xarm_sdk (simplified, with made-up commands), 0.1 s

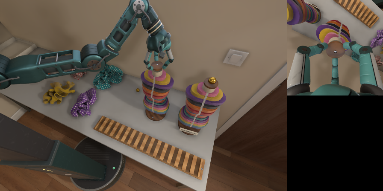R 220 -588 1253, -1 0 -100, 41 91 0, 50, tips 0 -32 152, 29 17 152, -30 18 152. Base. Camera -260 -562 1692, 57 6 -82, 2 -100 -6
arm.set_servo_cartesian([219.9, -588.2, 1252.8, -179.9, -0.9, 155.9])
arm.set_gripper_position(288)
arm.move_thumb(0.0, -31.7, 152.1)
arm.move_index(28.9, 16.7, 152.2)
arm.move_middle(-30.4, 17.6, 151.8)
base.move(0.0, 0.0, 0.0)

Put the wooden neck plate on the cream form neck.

arm.set_servo_cartesian([219.8, -588.5, 1243.8, -179.9, -0.9, 155.9])
arm.set_gripper_position(202)
arm.move_thumb(0.0, -23.6, 149.8)
arm.move_index(17.8, 10.2, 148.6)
arm.move_middle(-19.5, 11.2, 148.5)
base.move(-0.1, 0.0, 0.0)
